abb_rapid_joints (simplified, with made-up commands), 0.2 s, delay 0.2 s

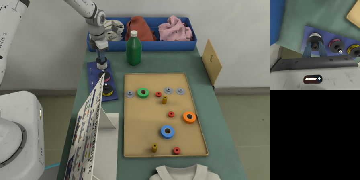R joints -45 46 94 0 39 30, 467 411 70, 0 0 -100, 26 -96 0, 22. Torso joints 489. Base. Camera 365 -398 720, 22 62 -75, 95 -32 1
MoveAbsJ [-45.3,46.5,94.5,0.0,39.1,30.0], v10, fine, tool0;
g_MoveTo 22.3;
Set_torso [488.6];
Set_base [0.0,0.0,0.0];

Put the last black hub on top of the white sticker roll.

MoveAbsJ [-45.3,46.9,94.4,0.2,38.8,29.6], v10, fine, tool0;
g_MoveTo 17.9;
Set_base [0.2,0.0,0.0];
